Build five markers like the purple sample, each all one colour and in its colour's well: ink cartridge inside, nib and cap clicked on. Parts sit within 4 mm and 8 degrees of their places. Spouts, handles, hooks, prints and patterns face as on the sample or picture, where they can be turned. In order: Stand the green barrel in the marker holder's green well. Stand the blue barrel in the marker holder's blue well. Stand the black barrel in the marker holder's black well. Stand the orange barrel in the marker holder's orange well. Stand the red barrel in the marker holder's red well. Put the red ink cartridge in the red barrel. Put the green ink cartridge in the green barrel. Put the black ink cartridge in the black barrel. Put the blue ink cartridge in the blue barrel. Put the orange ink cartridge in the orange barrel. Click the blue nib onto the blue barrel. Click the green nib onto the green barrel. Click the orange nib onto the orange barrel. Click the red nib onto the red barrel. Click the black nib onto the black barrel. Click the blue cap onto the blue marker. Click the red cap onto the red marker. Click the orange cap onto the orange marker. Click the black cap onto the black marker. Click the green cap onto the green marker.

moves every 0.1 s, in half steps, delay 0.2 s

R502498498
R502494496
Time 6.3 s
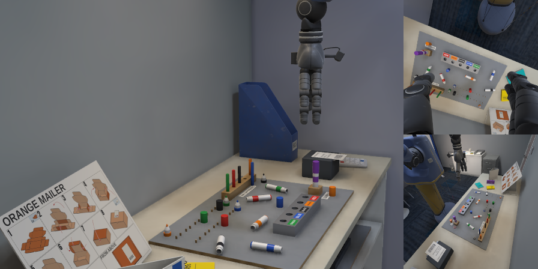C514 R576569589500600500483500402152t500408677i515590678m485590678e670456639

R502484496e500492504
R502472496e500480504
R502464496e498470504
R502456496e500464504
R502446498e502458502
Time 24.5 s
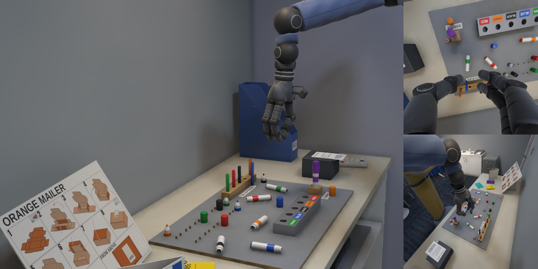C514 R566603663492600499434495425029t500473677i515525678m485525678e667488705

R504486496
R506502496
R508528496
R506554496500500498500
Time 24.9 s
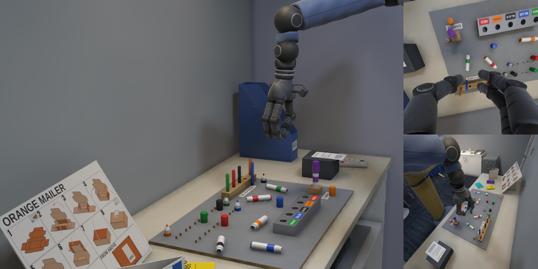C514 R566601663492600499434494425029t500473677i515525678m485525678e668488706

R502572498
R500578498e482520497
R502580498e484522497
R504578498e484526497
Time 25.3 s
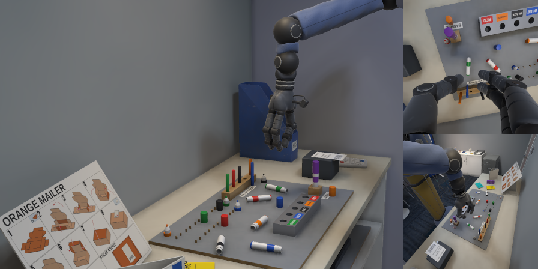C514 R567613663494600499434495425029t500473677i515525678m485525678e665491705

R504574496e480528495
R502554496e486520497
R502534496
R502514498
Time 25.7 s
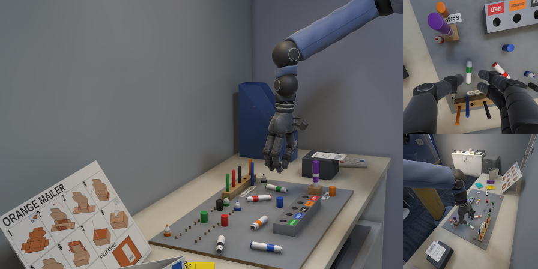C514 R567632663494600499434496425029t500473677i515525678m485525678e659497704

hold
hold
hold
R504510498
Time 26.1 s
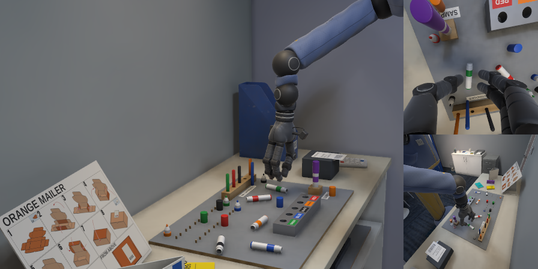C514 R567636663493600499434495425029t500473677i515525678m485525678e659497704

R506526498500498500500
R506536498
R504538498t500501500
R502532498t500504499i500497499m500497499
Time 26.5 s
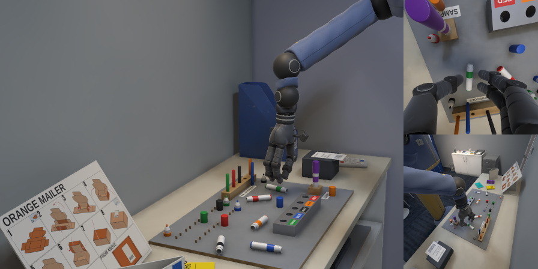C514 R568639663493600499434495425029t500473677i515525678m485525678e659499704

R502524498t500503500i500497500m500497500
R502512498t500503499
R502504498t500501500
R502500496t500502500i500499500m500499500
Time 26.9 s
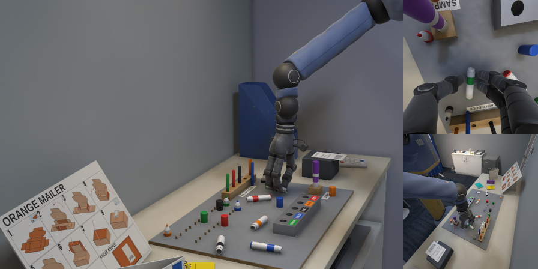C514 R568646663493600499435495424025t500476676i515524678m485524678e656502703

R502500496t500505499i500497499m500497499e498498500
Rt500508498i500495498m500495498
R500500496i500495498m500495498
Ri500496499m500496499
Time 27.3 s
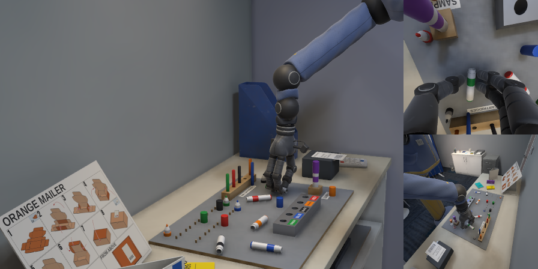C514 R568647663493600500435495424020t500478676i515521678m485521678e656502703

R500498496500500502500t500504499
Ri500497500
Rm500497500
Rt500504499
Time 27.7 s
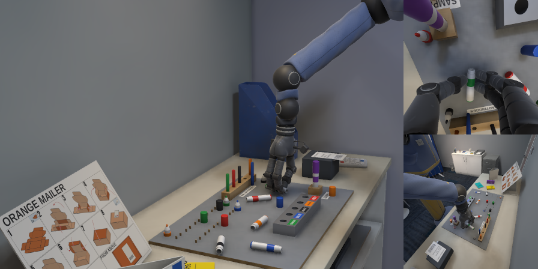C514 R568647663493600500435495424013t500482675i515518677m485518677e656502703

Rt500505499i500497499
hold
R502496498m500497499
R502490496i500496499
R500478494498502502500t500505498m500496499
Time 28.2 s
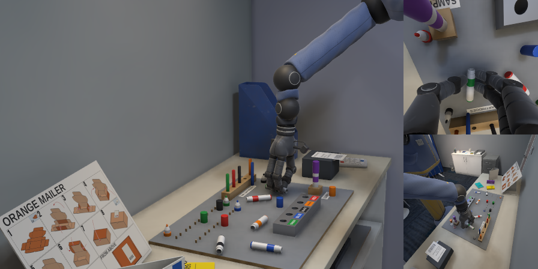C514 R568647663493600500435495424013t500482675i515518677m485518677e656502703

R501456482494512508500
R502436464487524515500
R501426438475540523500
R500422418460554530500e613502522
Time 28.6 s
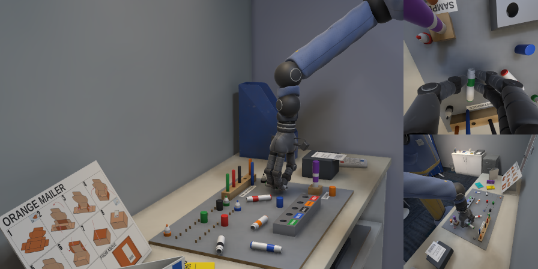C514 R568643661490600498432492427012t500483675i515518677m485518677e660501704

R499424404446562533500e627506519
R497426396436566533500
R498434392430562528500
R498442394427556524500
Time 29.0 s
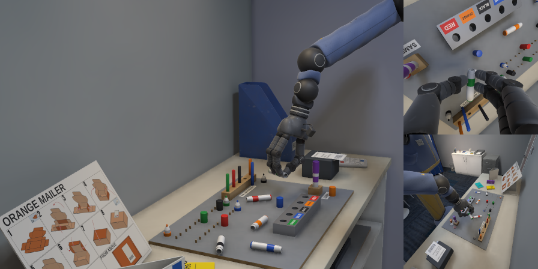C514 R566627645466592480416461463012t500483675i515518677m485518677e682501708

R495462402425548520500
R497482410427540516500
R498492414429534514500
R498500418429528512500e454538496
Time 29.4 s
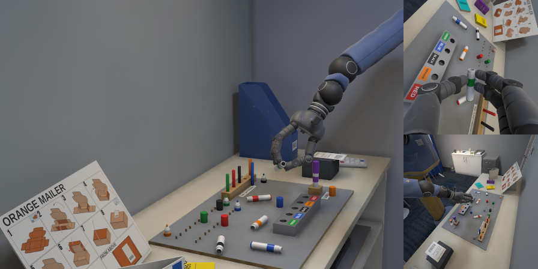C514 R564615622438568460421444526012t500483675i515518677m485518677e698504708

R500506420429522510500e430548492
R498514422431518508500
R500526426436514507500
R500536430440510505500
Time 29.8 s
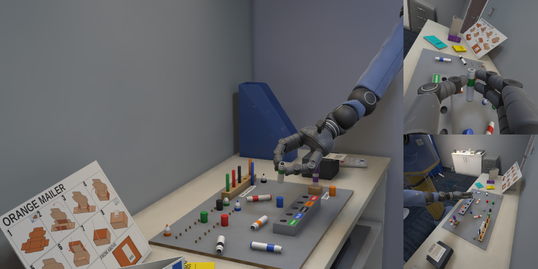C514 R562613602423534447437467570012t500483675i515518677m485518677e685516707

R499544440450506505500
R500550454462504504500
R503542472478502503500
R503526488
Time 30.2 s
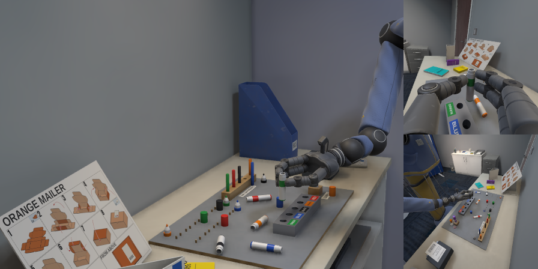C514 R561620590418511443443494582012t500483675i515518677m485518677e672531702

R502512496
hold
hold
hold
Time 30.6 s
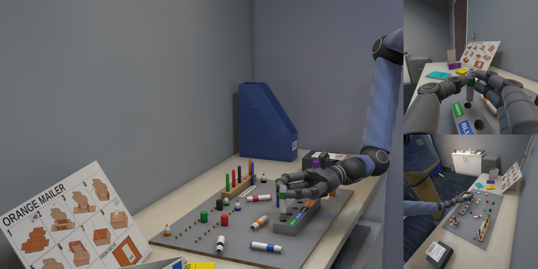C514 R561626586418505443443502582012t500483675i515518677m485518677e667541699

hold
R500504494
R502508492
R502510492502500498500
R502510494
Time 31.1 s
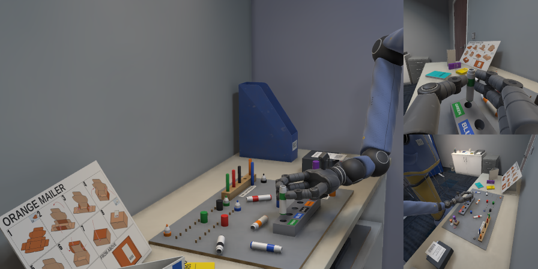C514 R561627586418505443443501582012t500483675i515518677m485518677e666541698

R502510496
R502508498
R502508498
R502508498
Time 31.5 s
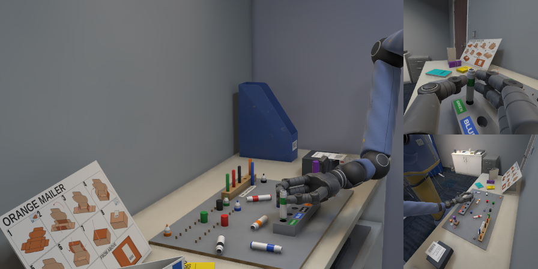C514 R561630585418506443443501582012t500483675i515518677m485518677e665543697

R502508498
R502508498
hold
hold
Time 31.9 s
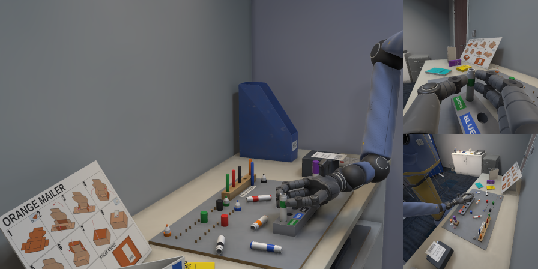C514 R561632585418506443443501582012t500483675i515518677m485518677e665544697

hold
R500506498
R500516498
R502518496
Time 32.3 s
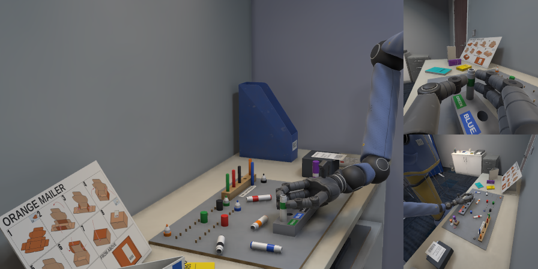C514 R561633585418506443443501582012t500483675i515518677m485518677e664545696

R502514496t500504499i500497499
R502508498t500501500i500499500m500499500
R502502500t500499500i500501500m500501500
Rt500498500i500502500m500502500
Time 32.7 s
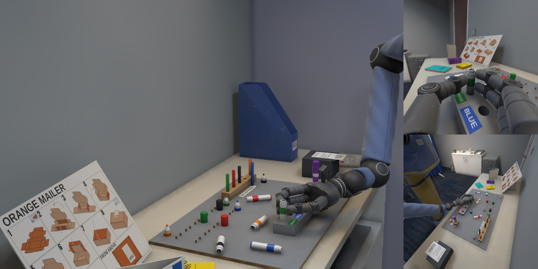C514 R561637585418506443443501582012t500483675i515518677m485518677e664548695

R500498498t500497500i500504500m500504500
Rt500496500i500505500m500505500
Rt500494500m500505500
Ri500503500
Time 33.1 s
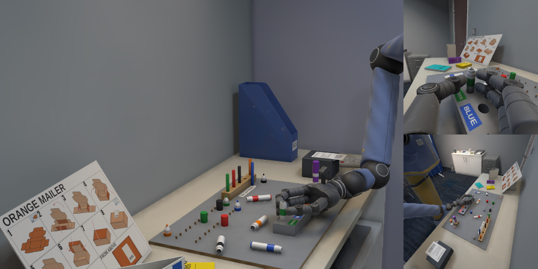C514 R561637585418506443443501582016t500480676i515520677m485520678e664548695

R502496498t500496501
R512488505i500502501
R525476513
R527456513508498500500m500501500e531454524
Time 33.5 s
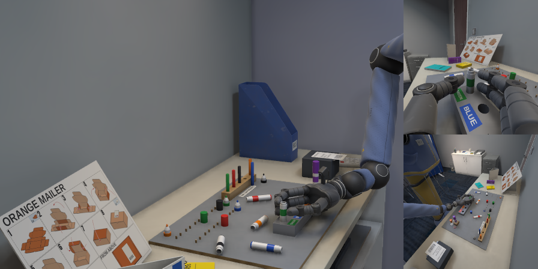C514 R561637585418506443443501582027t500474676i515524677m485524678e665547696

R522436505516498501500
R505424488536496500500e554428533
R490420469560490501500e566430532
R484426459572484502500e553440523
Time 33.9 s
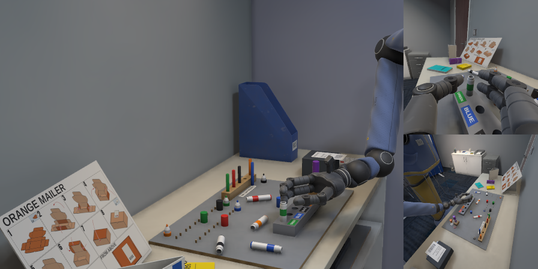C514 R566627588418511444443494582029t500473677i515526678m485525678e673535702

R482438457576478500500e525452513
R480448455576474500500e487454509
R480466457572470498500
R480480459568466496500
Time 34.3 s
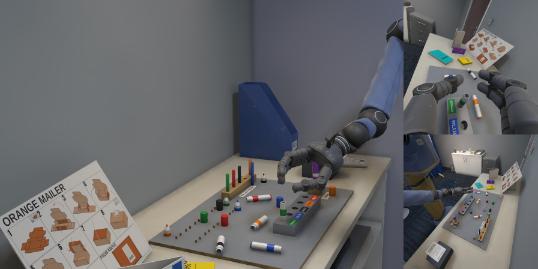C514 R562615581423536447436459565029t500473677i515526678m485525678e679527704

R480486461564464495500
R482490461560462493500
R482496461555462491500e364460463
R482500463551462489500e352452450
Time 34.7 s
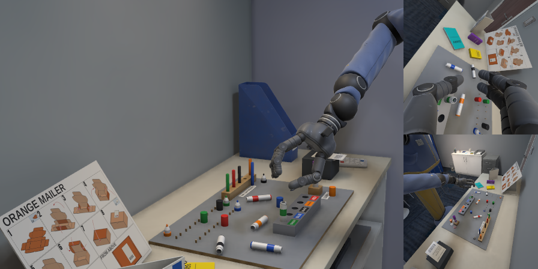C514 R558610572438566457424437513029t500473677i515526678m485525678e657519701

R482508463549462489500e351456438
R484516463545460486500e356458426
R484522461543458484500e358458420
R484528463541458484500e366462413
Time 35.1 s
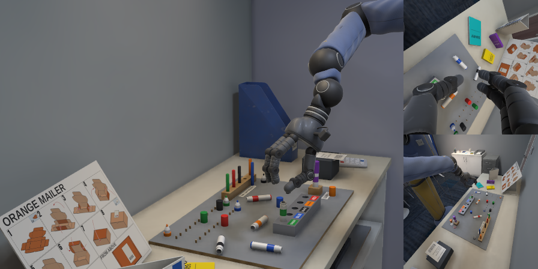C514 R554611566452581467422443473029t500473677i515526678m485525678e634513694

R484538463539456482500e373470401
R484546461537452478500e379478398
R484552459535452478500e386488386
R486558463529454477500e404498391
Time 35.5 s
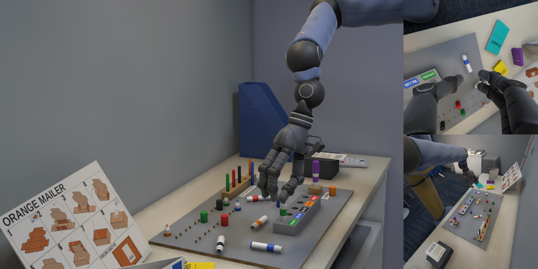C514 R550620559473595482436469430029t500473677i515526678m485525678e598504670

R490560467525460479500
R495546480515474487500
R499530488506488494500
R502512498
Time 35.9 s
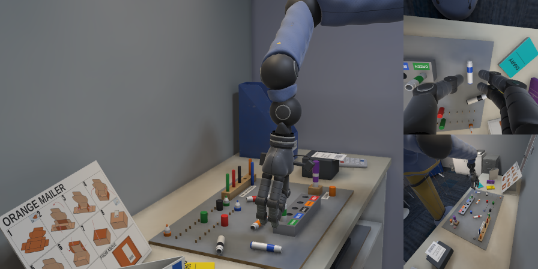C514 R547632552492600496459493409029t500473677i515526678m485525678e581505650

R502502498
hold
hold
hold
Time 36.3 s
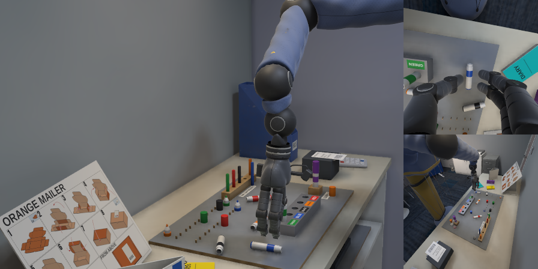C514 R547635552493600497462495408029t500473677i515526678m485525678e580506649

R502512498
R502528502
R502538502
R502540500t500502500i500498500m500498501
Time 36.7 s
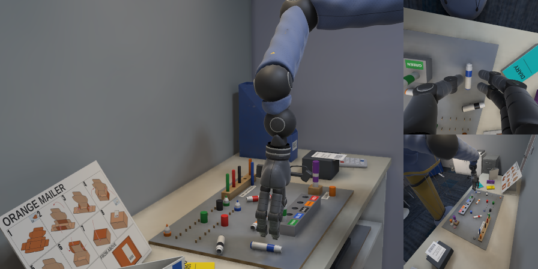C514 R547636552493600497462495408029t500473677i515526678m485525678e580507649

R502534498t500503499i500497499m500499500e500520496
R500524496t500503500i500497500m500498500
R502514496i500498499
R504508498t500504499i500497499m500497499
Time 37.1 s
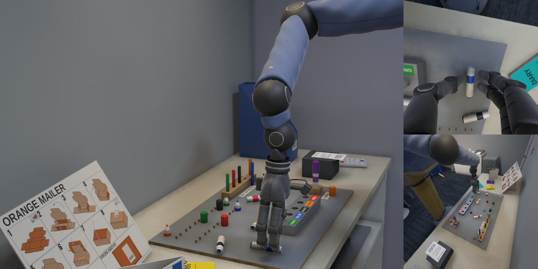C514 R547646552493600497462495408026t500475676i515524678m485524678e580513647

Rt500501500i500499500m500499500
Rt500503499i500497499m500497499
Rt500505498i500496499m500496499
R502502496500500500500t500506498i500495499m500495499
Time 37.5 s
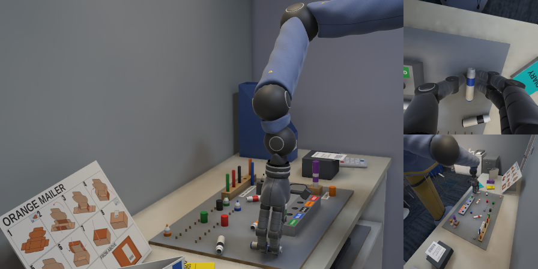C514 R547647552493600497462495408021t500478676i515522677m485522677e580514647

R500500496
hold
Rt500504500i500497500m500498500
Ri500497499
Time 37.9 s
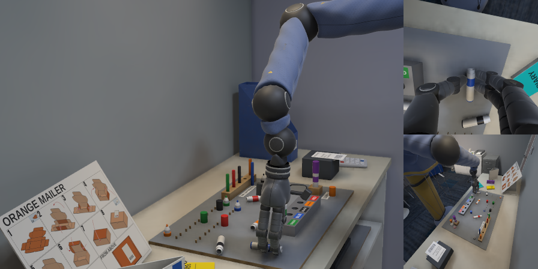C514 R547648552494600498462495408014t500481674i515518677m485519677e580514647

Rm500497499
R502500498t500505499i500496499
Rm500496499
R502498498
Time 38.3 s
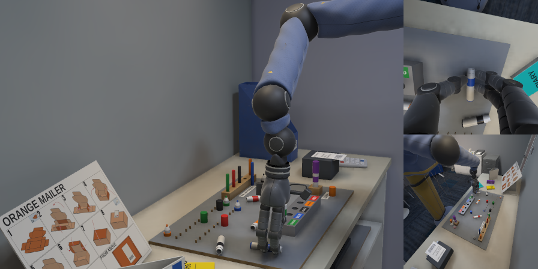C514 R547647552494600497462495408013t500482675i515518677m485518677e580514647

R502488498
R502472498i500495499
R504446504494504500500t500505498m500496499
R507426512486508499500e537462556
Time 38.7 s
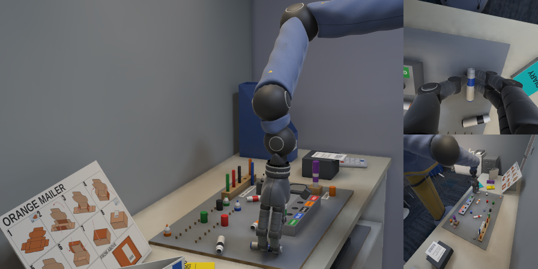C514 R547646552494600497462495408012t500482675i515518677m485518677e580512648

R509420526478516497500e560450585
R512422535468522492500e585468603
R514428541464524490500e604490612
R514436543461524486500e616504610
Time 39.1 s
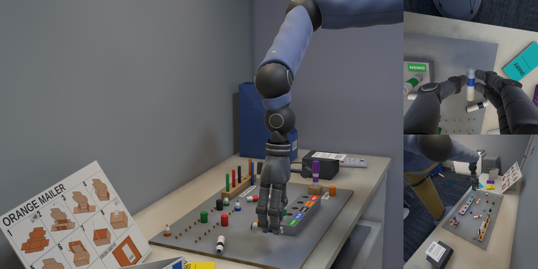C514 R548631556494599486454485413012t500482675i515517678m485518677e593503664

R514442545459526484500e619510600
R516446547457528482500e627516595
R517448553449530477500e636524589
R519452561443532471500
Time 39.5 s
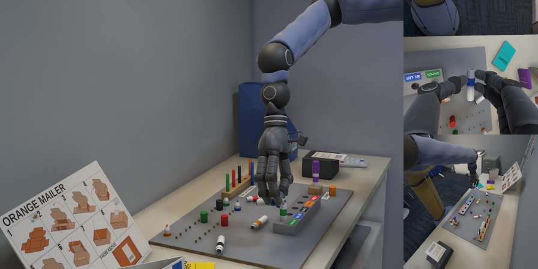C514 R551619564497593462438469428012t500482675i515517678m485518677e611503681

R520470569440532463500
R522490571438530457500
R522504571438526453500
R521512567440522453500
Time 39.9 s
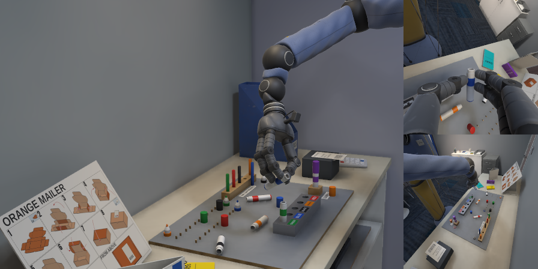C514 R555609576502571430417462459012t500482675i515517678m485518677e639510697

R521528561444516453500e530564502
R519548557446510453500e505568488
R517562549454506460500e491572480
R516572537466502470500
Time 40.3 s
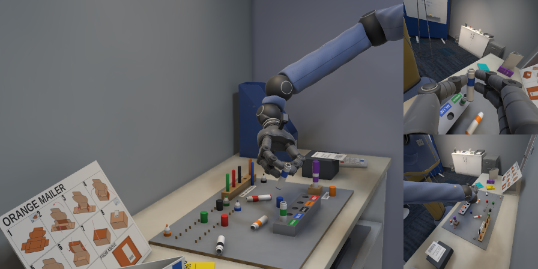C514 R560611590506533406402482487012t500482675i515517678m485518677e653522700

R513562521479500481500
R508542506
R504522498498502498500
hold
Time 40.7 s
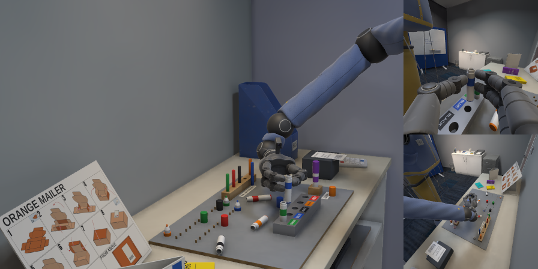C514 R563624599508506401400502492012t500482675i515517678m485518677e651536696

hold
hold
hold
hold
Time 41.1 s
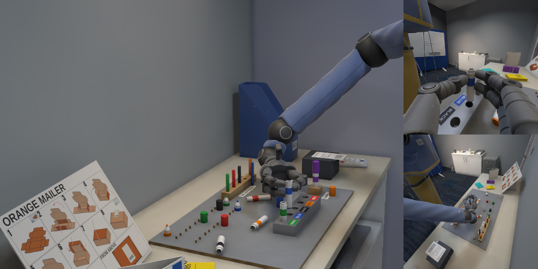C514 R563627599508504400400503492012t500482675i515517678m485518677e651538695

R502502496
R504508494498500500500
R504512494
R502510496498500500500
R502508496
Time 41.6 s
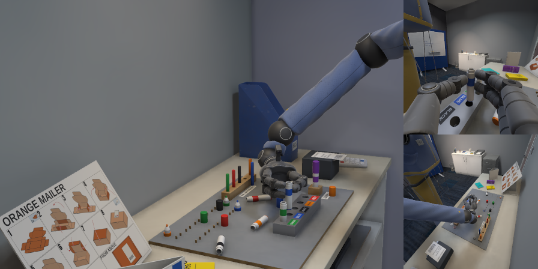C514 R564628599508504400400503492012t500482675i515517678m485518677e650539694

R502508496
R502508498
R502508498
R502508496
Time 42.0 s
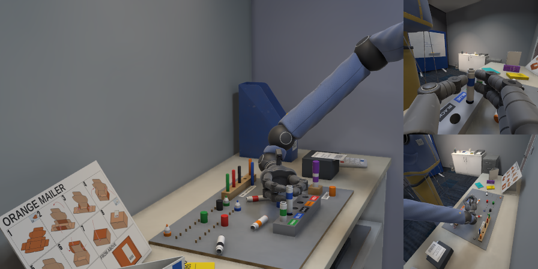C514 R564631598508503400400503492012t500482675i515517678m485518677e650541693

R502506496
R500502498
hold
R502498498
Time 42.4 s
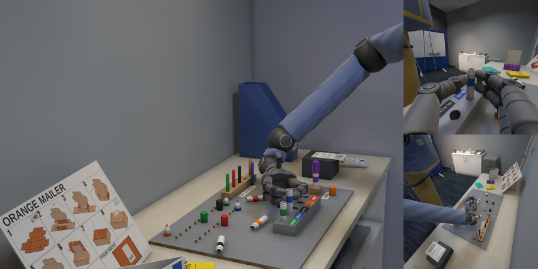C514 R564633598508503400400503492012t500482675i515517678m485518677e649542693

hold
R502498498
R502506498
R502514498
R500516498
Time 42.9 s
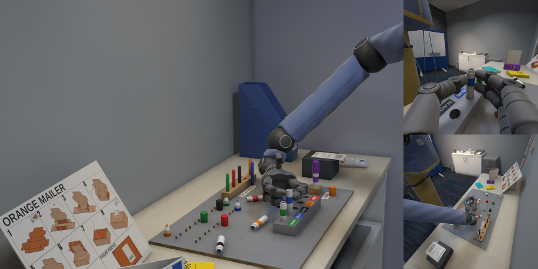C514 R564633598508503400400503492012t500482675i515517678m485518677e648543692

R500514498m500498500
R502508496t500502500i500499500m500499500
R502502496t500499500i500501500m500501500
Rt500498500i500502500m500502500
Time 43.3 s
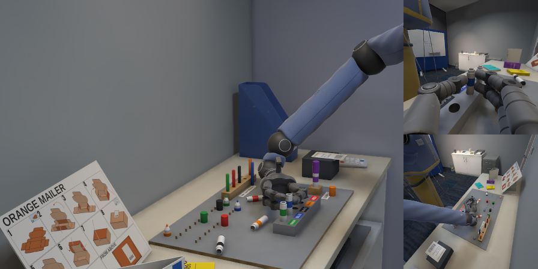C514 R564637598508503400400503492012t500482675i515517678m485518677e647544691

R502498498t500497500i500503500m500504500
Rt500496500i500504500m500505500
Rt500494500i500506500
Rm500503500
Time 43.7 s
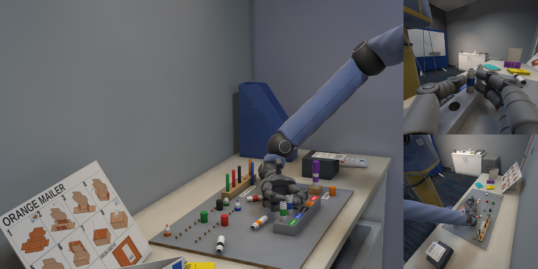C514 R564638598508503400400503492018t500480676i515520678m485521678e647544691

R502496500t500496500m500502500
R499488510t500498501
R499476522
R495458526504500500500
